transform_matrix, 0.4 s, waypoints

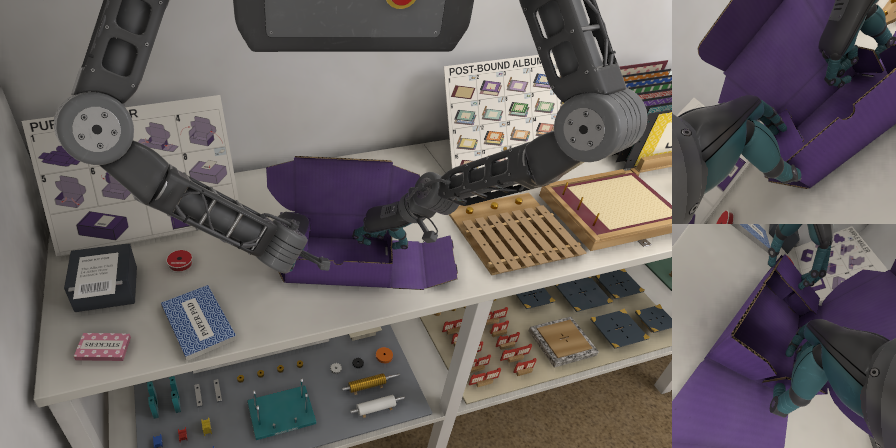R 54 -98 31, 22 -6 -97, 26 97 0, 30, tips 15 14 109, 18 74 108, 7 43 71, -10 40 63. L 7 95 72, 31 8 -95, -93 22 -28, 66, tips 14 -6 125, 21 -85 125, 3 -88 125, -13 -81 122. Base. Camera -860 83 908, 75 -6 -66, -6 -100 3
right matrix: -0.939 0.260 0.225 0.054 0.252 0.966 -0.064 -0.098 -0.234 -0.003 -0.972 0.031; gripper: 0.030; thumb: 0.015 0.014 0.109; index: 0.018 0.074 0.108; middle: 0.007 0.043 0.071; ring: -0.010 0.040 0.063
left matrix: -0.181 -0.935 0.307 0.007 -0.973 0.216 0.084 0.095 -0.145 -0.283 -0.948 0.072; gripper: 0.066; thumb: 0.014 -0.006 0.125; index: 0.021 -0.085 0.125; middle: 0.003 -0.088 0.125; ring: -0.013 -0.081 0.122
base: 0.000 0.000 0.000

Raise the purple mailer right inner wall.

right matrix: -0.939 0.260 0.225 0.049 0.252 0.966 -0.064 -0.106 -0.234 -0.003 -0.972 0.066; gripper: 0.028; thumb: 0.016 0.018 0.107; index: 0.016 0.076 0.108; middle: 0.007 0.044 0.074; ring: -0.010 0.040 0.066
left matrix: -0.180 -0.940 0.290 0.007 -0.973 0.214 0.089 0.097 -0.145 -0.266 -0.953 0.068; gripper: 0.052; thumb: 0.015 -0.009 0.125; index: 0.021 -0.082 0.126; middle: 0.004 -0.084 0.125; ring: -0.013 -0.082 0.122
base: 0.000 0.000 -0.001
